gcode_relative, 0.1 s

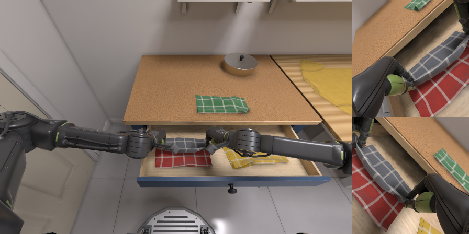R 408 -144 741, -2 8 -100, 94 33 0, 0, tips 15 40 126, 17 55 127, 7 45 63, -10 43 56, -22 42 51. L 402 56 743, -1 -9 -100, -98 19 -1, 0, tips 14 -42 126, 16 -57 127, 7 -45 63, -10 -43 56, -22 -42 51. Base. Head 0 50. Camera 99 -1 1307, 64 0 -77, 0 -100 0

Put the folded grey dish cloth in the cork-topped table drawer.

T1 G91 G1 X-4.8 Y-0.6 Z-3.0 A-0.5 B0.0 C0.1 S0.0
T2 G91 G1 X-4.4 Y0.2 Z-3.5
